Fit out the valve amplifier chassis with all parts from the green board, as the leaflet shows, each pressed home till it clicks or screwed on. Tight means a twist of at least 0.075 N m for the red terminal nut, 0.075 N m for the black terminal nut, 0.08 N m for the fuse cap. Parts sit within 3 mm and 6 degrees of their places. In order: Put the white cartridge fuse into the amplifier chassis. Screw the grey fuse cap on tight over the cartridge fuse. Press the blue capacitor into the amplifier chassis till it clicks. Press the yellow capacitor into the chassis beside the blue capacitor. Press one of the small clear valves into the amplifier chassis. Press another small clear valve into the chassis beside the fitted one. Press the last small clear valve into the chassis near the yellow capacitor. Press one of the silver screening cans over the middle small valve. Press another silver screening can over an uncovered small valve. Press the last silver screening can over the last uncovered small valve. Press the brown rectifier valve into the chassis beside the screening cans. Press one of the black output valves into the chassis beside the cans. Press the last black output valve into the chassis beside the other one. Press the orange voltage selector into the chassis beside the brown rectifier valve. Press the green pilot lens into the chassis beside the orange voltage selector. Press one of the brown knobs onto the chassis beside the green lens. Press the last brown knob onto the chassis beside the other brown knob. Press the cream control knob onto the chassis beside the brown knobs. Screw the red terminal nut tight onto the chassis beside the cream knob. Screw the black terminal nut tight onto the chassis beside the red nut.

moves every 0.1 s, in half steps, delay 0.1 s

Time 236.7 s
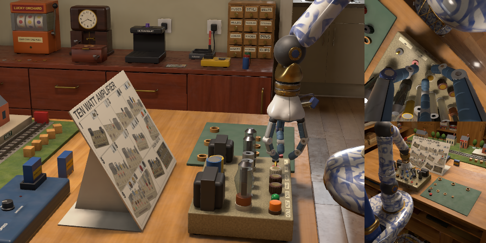C517 R562622581499600499500499400025t500478645i517510645m483510645e619503590

R548506594501538498500t500498502i504502502m496502502
R535506599502538500500
R520506604502538500500i505503502
R506508607501538498500t500499500
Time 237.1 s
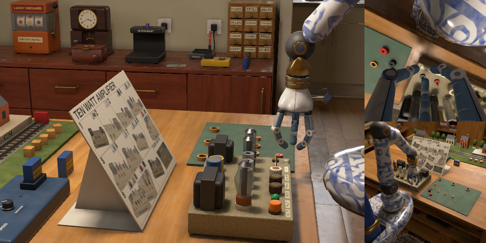C517 R572623604499600499469499405029t500477647i520511647m480511646e628502590

R494510606501538498500
R487514602502538500500
R485526588502532500500
R487542569504524499500
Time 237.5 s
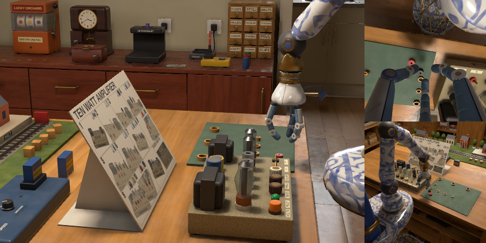C517 R570626625500600498445499417031t500477647i520512647m480512647e618504599

R490544545504512499500
R494536520
R497522507
R500512502
